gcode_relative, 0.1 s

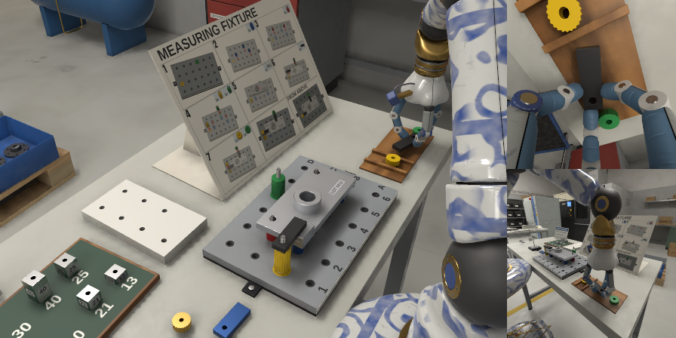R 279 -468 33, 0 0 -100, 57 -82 0, 23, tips 0 -19 146, 17 10 146, -18 10 145. Base. Camera 85 442 593, 45 -67 -60, -83 -55 -1

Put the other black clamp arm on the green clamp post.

G91 G1 X3.8 Y6.6 Z18.5 A-0.1 B-0.1 C2.0 S8.7
